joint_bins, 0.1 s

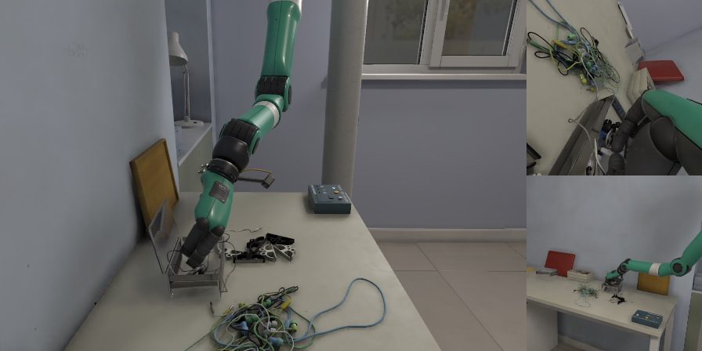R joints -78 25 61 -19 -40 -15, 295 710 43, 49 9 -87, -5 100 7, 0, tips 24 44 133, 28 67 135, 9 56 78. Camera 151 1291 405, 1 -95 -31, -100 -1 0

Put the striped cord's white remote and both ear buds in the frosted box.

128 128 128 128 129 128 0 128 128 128 128 128 128 128 128 128
